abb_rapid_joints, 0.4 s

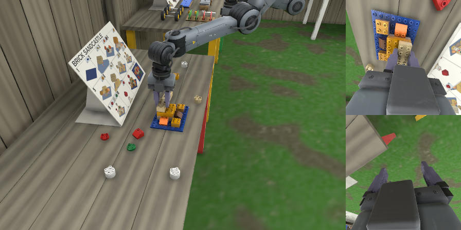R joints 9 -7 -40 97 3 -108 37, 391 39 140, 0 0 -100, 0 -100 0, 94. L joints 27 29 48 46 27 -84 29, 365 731 69, 0 0 -100, 94 35 0, 31. Torso joints 487. Base. Camera -108 1413 660, 42 -67 -62, -85 -53 0
T_ROB_R: MoveAbsJ [9.5,-6.6,-39.6,96.9,3.1,-108.4,37.1], vmax, fine, tool0;
T_ROB_R: g_MoveTo 94.0;
T_ROB_L: MoveAbsJ [26.8,28.6,48.4,46.3,27.4,-84.0,29.0], vmax, fine, tool0;
T_ROB_L: g_MoveTo 30.5;
Set_torso [487.1];
Set_base [0.0,0.0,0.0];

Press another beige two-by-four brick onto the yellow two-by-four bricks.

T_ROB_R: MoveAbsJ [9.4,-6.5,-39.6,97.2,3.1,-108.6,37.1], vmax, fine, tool0;
T_ROB_L: MoveAbsJ [26.4,28.0,48.9,46.4,27.4,-83.1,29.0], vmax, fine, tool0;
T_ROB_L: g_MoveTo 40.5;
Set_torso [486.0];
Set_base [0.1,0.2,0.0];
